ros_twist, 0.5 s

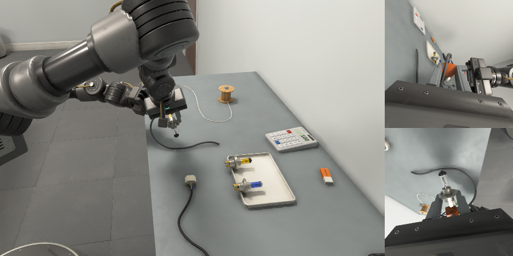R 489 -358 110, 46 16 -87, -70 67 -24, 33. L 520 -318 128, 11 -99 2, -56 -5 83, 29. Camera -148 -883 616, 69 48 -54, 58 -82 1

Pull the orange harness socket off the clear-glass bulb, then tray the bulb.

right_twist: {linear: {x: 0.000, y: 0.000, z: 0.000}, angular: {x: 0.00, y: 0.00, z: 0.00}}
right_gripper: {position: 0.027}
left_twist: {linear: {x: 0.000, y: 0.002, z: 0.000}, angular: {x: 0.00, y: 0.00, z: 0.00}}
left_gripper: {position: 0.018}
